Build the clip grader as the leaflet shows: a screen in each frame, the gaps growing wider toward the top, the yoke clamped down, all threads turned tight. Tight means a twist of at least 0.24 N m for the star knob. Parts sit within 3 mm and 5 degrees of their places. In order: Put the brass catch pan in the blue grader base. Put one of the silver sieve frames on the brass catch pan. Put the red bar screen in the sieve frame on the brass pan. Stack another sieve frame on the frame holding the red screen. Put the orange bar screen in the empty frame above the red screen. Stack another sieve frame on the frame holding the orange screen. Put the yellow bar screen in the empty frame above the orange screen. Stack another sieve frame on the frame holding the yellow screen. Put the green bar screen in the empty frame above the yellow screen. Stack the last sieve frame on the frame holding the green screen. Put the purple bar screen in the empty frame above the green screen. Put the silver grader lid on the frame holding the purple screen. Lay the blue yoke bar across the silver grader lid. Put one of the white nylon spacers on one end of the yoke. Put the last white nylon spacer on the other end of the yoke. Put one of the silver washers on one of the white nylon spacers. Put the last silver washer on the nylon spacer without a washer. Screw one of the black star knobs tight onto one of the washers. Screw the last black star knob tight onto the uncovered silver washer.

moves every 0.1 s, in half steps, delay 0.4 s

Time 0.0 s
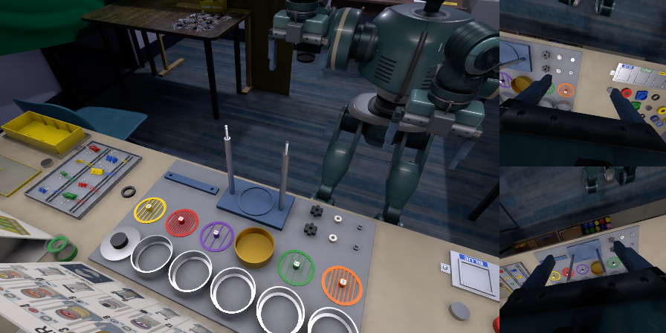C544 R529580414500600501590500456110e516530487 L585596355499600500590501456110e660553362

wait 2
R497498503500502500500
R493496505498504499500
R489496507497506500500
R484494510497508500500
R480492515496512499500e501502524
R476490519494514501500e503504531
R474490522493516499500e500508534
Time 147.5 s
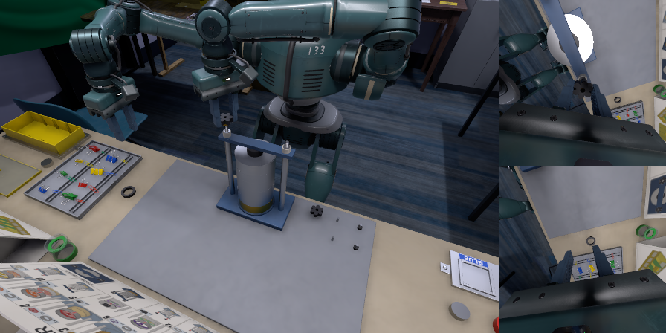C544 R424607391500600500460500408037e413560465 L486594386500600499414499449031e561538378

hold
hold
L500504500500546500500
L498504499500590500500
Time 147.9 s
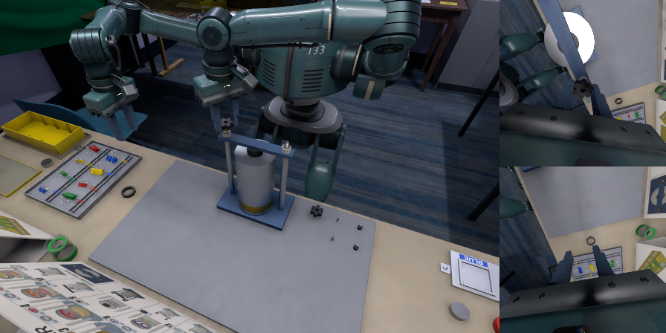C544 R424607391500600500460500408037e413560465 L486598386500600499414499449031e561539377

L498504499500610500500
L498504499500612500500
L498504499501612498500
L498504499501612498500
L498504499501614498500
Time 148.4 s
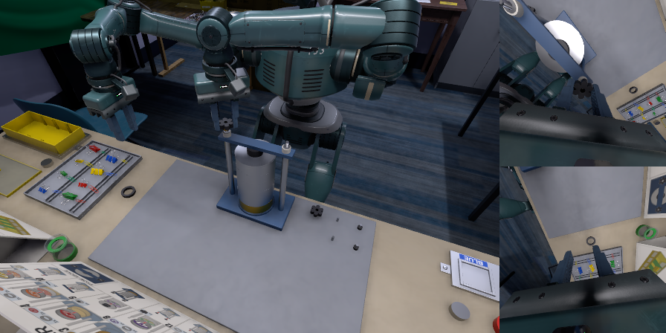C544 R424607391500600500460500408037e413560465 L486598386500600499401500487031e561541375

L498504499501614498500
L498504499501614498500e495520491
L498504499501614498500
L498504499501614498500
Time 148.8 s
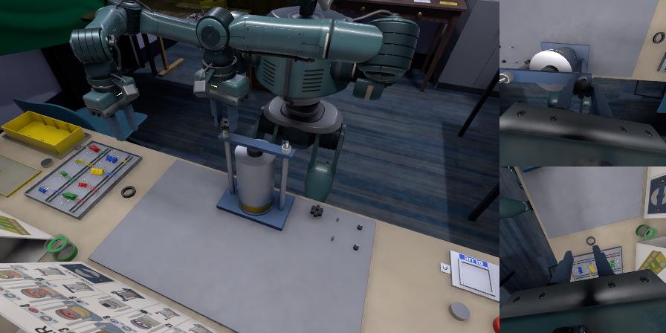C544 R424607391500600500460500408037e413560465 L486598386499600499416500555031e560547371

L498504499501612498500
L498504499501614498500
L498504499501614498500
L498504499500614497500
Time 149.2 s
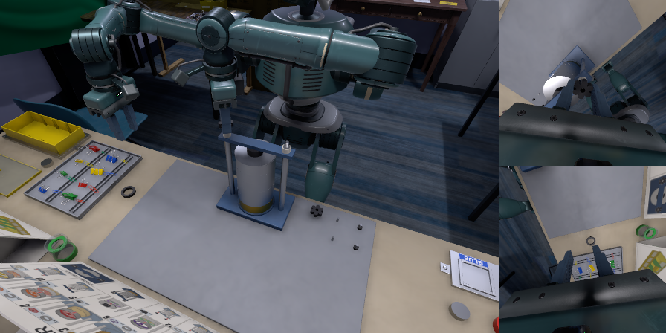C544 R424607391500600500460500408037e413560465 L486598386499600500493500600031e560552369

L498504499500612497500
L498504499501612498500
L498504499501614498500e499496502
L498504499498614499500
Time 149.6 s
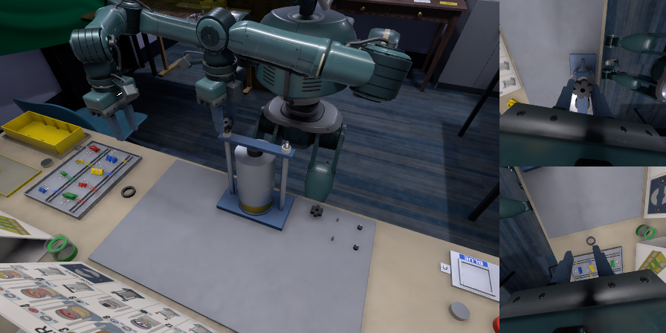C544 R424607391500600500460500408037e413560465 L486598386499600500568501573031e558557367

L498504499500614497500
L498504499500614497500e500496503
L498504499500614500500
L498504499500612500500e498504499
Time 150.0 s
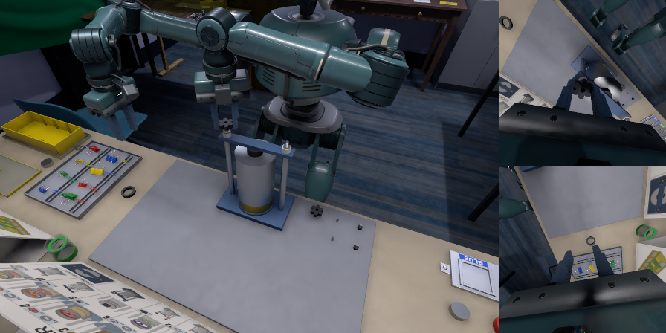C544 R424607391500600500460500408037e413560465 L486598386499600500599501511031e558559366

L498504499498608499500
L498504499498578499500
L498504499498546499510
L498504499498520499500
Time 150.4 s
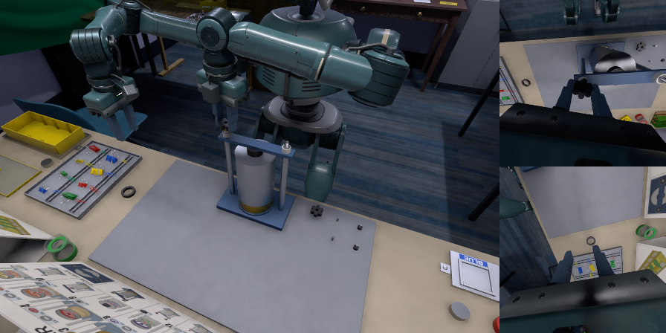C544 R424607391500600500460500408037e413560465 L486598386499600500568501427031e558559366

hold
L500500500500502500500
L500498500500494500500
L500500500500454500500
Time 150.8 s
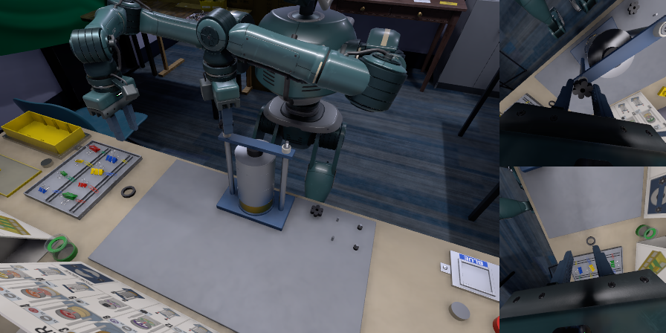C544 R424607391500600500460500408037e413560465 L486598386499600500527500404038e557561366

L500500500500412500500
L500500500500390500500
L500498500500388500500
L501500498500388500500e508476506
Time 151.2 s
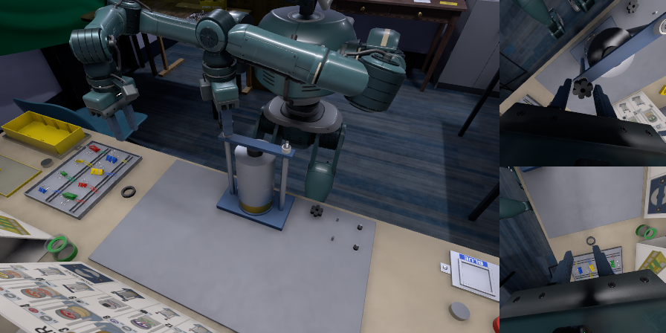C544 R424607391500600500460500408037e413560465 L486598386500600500530500405041e557561366

L500500500499386502500
L500500500499388502500
L500500500500388500500
L500500500500386500500
